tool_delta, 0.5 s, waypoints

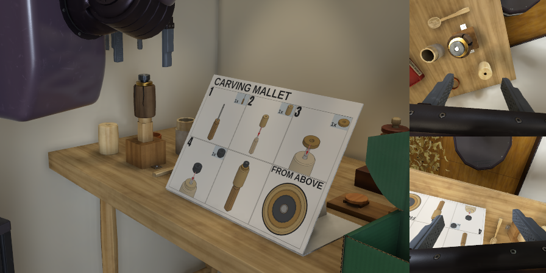R -125 138 1052, 0 100 0, -86 0 50, 110. L -213 149 1393, 0 100 0, -95 0 -30, 76. Base. Camera 470, 0 27 96, 100 -1 0

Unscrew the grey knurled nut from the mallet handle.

R500500500 L513483505500500625484
